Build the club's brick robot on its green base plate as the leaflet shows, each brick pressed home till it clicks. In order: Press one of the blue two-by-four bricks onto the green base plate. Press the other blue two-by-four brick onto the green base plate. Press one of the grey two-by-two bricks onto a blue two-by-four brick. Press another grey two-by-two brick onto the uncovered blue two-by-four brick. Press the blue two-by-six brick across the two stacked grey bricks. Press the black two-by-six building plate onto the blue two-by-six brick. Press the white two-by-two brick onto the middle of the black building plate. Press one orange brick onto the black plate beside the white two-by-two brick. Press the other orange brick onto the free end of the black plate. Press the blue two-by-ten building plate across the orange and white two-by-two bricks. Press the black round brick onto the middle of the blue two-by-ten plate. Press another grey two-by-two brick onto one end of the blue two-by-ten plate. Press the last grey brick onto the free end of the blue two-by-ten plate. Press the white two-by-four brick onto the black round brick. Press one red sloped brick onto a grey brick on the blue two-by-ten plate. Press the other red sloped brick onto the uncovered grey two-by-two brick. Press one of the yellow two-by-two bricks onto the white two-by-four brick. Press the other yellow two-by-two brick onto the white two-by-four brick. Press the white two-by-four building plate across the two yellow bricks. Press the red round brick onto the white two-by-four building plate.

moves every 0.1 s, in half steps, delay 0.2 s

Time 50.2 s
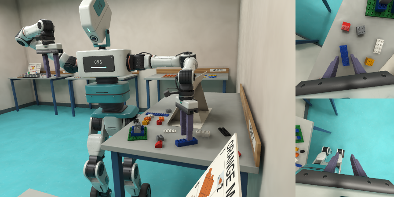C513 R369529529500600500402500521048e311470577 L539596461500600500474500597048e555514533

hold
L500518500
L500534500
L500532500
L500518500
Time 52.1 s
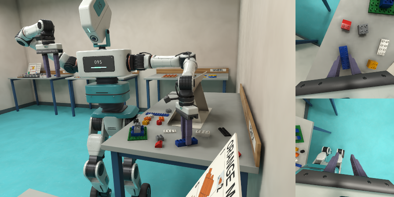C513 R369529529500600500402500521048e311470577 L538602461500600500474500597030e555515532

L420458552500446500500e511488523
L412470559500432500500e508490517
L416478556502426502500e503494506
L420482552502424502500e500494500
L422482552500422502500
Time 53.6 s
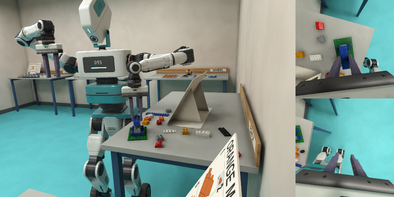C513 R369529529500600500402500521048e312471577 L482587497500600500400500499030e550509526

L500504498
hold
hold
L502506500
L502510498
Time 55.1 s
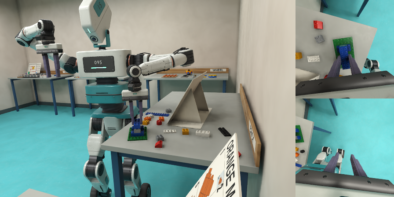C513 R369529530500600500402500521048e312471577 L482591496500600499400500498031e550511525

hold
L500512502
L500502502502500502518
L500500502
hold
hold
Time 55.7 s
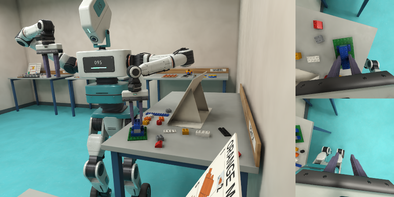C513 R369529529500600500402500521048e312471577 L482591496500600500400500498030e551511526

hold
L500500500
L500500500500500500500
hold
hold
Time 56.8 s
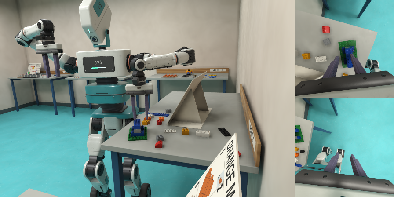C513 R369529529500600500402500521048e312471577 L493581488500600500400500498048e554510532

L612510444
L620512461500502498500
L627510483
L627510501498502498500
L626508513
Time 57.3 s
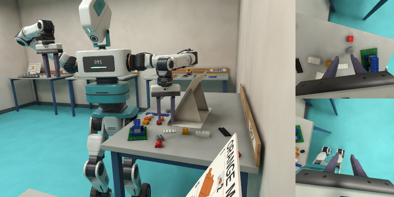C513 R369529529500600500402500521048e311470577 L525583476499600501400499499048e560513542

L625508521
L626508523500502498500
L626508523
L624508523
L624510523e502510520
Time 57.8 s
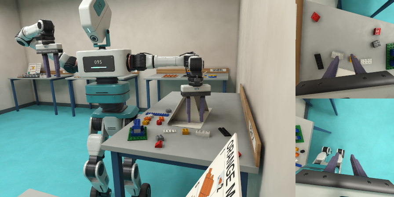C513 R369529529500600500402500521048e311470577 L563586482499600500400499501048e565517557

L622516524e499508510
L611524521e500504498
L578536515
L543542507
L516532500
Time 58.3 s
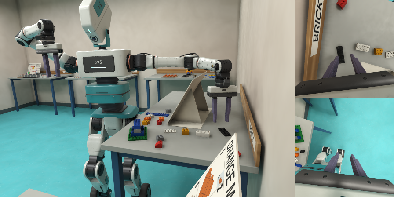C513 R369529529500600500402500521048e311471577 L591592488499600500400499500048e565519559

L502518498
L498508498
hold
hold
L500520500
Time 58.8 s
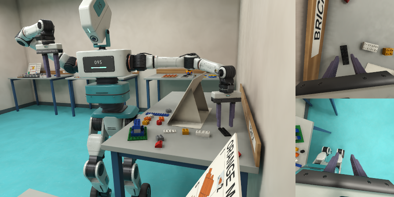C513 R369529529500600500402500521048e312471577 L592596488500600500400500501048e565518557

L500536500
L500530500
L500514500
L500504500
hold
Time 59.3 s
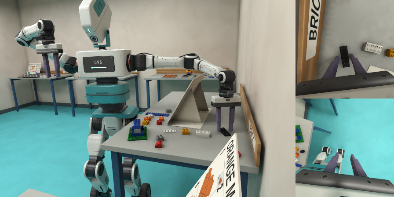C513 R369529529500600500402500521048e312471577 L592602488500600500400500501048e565518556

L500500500500500500460
L500500500500500500460
L500500500500500500460
hold
L500500500500500500460
L500500500500500500474
hold
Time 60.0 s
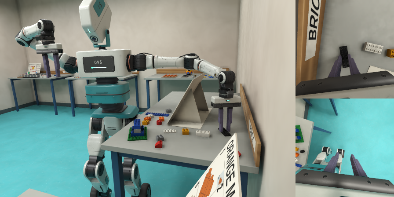C513 R369529529500600500402500521048e312471577 L592602488500600500400500501025e565518556

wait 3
L488476499
L472452499
L439442499
L409444501
L393450501e500510516
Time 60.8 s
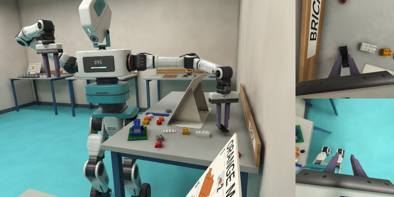C513 R369529529500600500402500521048e312471577 L585594488500600499400500501025e565519560

L387456499
L385460498
L383462500502498502500
L383462500
L383466502
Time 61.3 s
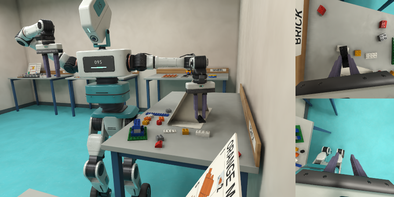C513 R369529529500600500402500521048e312470577 L551580487501600500400501500025e566519562

L380472506
L380478508500498502500
L379488512
L379496516
L382504520e477478442
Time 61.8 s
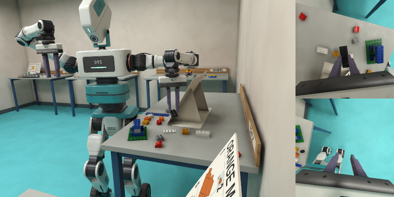C513 R369529529500600500402500521048e312470577 L518574489501600500400501499025e563515551

L382510522e472474437
L382514524e465476430
L390518523500498502500e459480428
L418524518e463482444
L447530510e473492463
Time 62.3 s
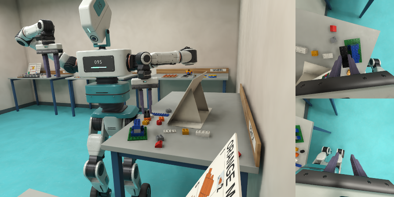C513 R369529529500600500402500521048e311470577 L490577495501600500400501498025e554509532

L474526503
L492522501
L500514498
L502508498
L502504500
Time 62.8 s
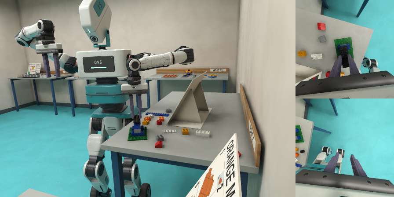C513 R369529529500600500402500521048e312471577 L482583496500600500400500498025e551509526

L500502500
hold
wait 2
L500504500
L500510500
L500508502500502500500
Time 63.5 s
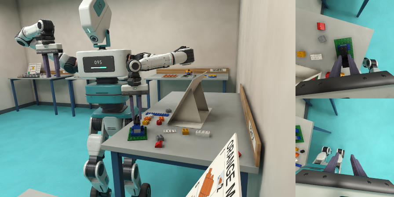C513 R369529529500600500402500521048e312471577 L482584496500600500400500498025e551509526

L500504502
hold
L502500500
L502502498
L498504496
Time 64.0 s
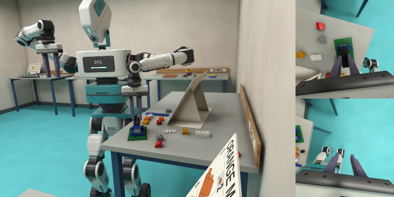C513 R369529529500600500402500521048e312471577 L482585496500600500400500499025e551509526

L498512498
L500522502
L500528502
L500532502
L500530502
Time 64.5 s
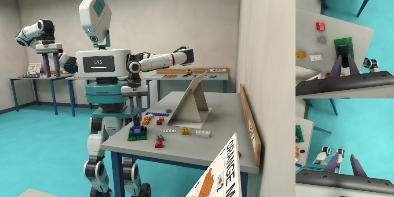C513 R369529530500600500402500521048e312471577 L482586496500600499400500499025e551510526

hold
hold
L500512502
L500502502502500502523
L500500502
hold
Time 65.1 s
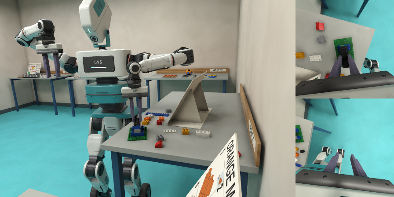C513 R369529529500600500402500521048e311471577 L482586496500600500400500499025e551510526

hold
hold
hold
L490476501
L472456505
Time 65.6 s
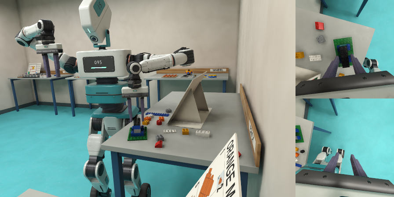C513 R369529529500600500402500521048e312471577 L482586496500600500400500499048e551510526

L439456515
L410466523e436464437
L394474525
L390480525
L392484527
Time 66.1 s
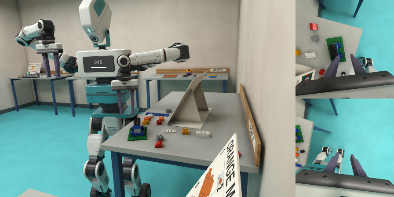C513 R369529529500600500402500521048e312470577 L464576500500600500400500499048e538502513

L398484526
L418488520e418480468
L441492513e439486481
L470496506e473490493
Le494498499
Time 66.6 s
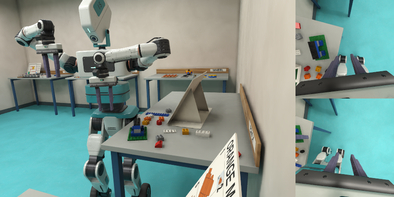C513 R369529529500600500402500521048e312470577 L439572506501600500400501499048e514497501

hold
hold
hold
hold
B501500498
B506500491
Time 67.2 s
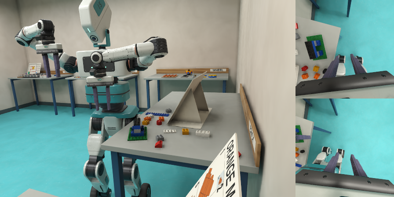C513 R369529529500600500402500521048e311470577 L438572506500600500400500499048e513497501

B512500480
L498502498 B519499469
B525499459
R498500500 L498500500 B530499451
R498500500 B534499443
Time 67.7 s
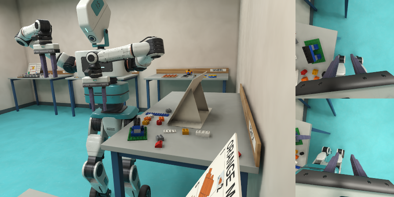C513 R363529528500600500404500528048e308470580 L430572500500600500400500506048e502497487

L498500500 B538498436
B542497431
R498502500 B544497427
B546497424
L500500500 B547496422
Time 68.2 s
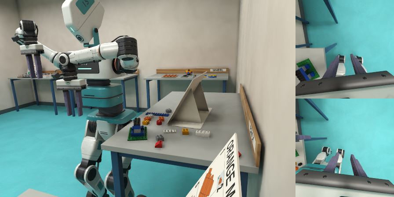C513 R341529527500600500413500550048e301470592 L400572484500600500404500530048e465497452

B546496422
B545497424
B544497427
B541497432
B537498437
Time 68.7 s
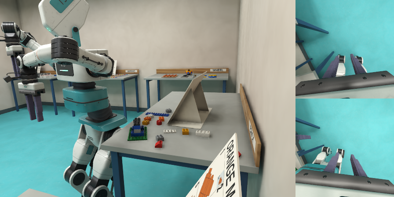C513 R314529534500600500434500575048e296471607 L356572474500600500419500559048e412497425

B533498444
B529499452
B523499462
L502500500 B517499471
R502498500 B511500481
